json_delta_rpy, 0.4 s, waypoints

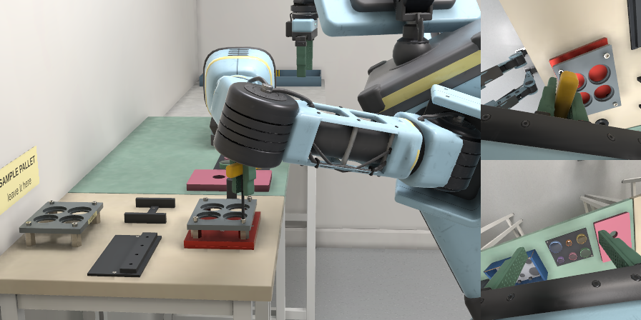R 375 -398 247, 0 0 -100, 0 100 0, 110. L 409 155 113, 0 -1 -100, 88 -47 1, 15. Base. Camera 127 1398 511, 22 -94 -26, -98 -22 -2

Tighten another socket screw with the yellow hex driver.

{"right": {"position": {"x": 0.2, "y": 0.3, "z": 0.0}}, "left": {"position": {"x": 0.3, "y": 1.1, "z": -2.0}, "rotation": {"roll": 0.4, "pitch": 0.2, "yaw": -51.7}, "grip": 0.00}}
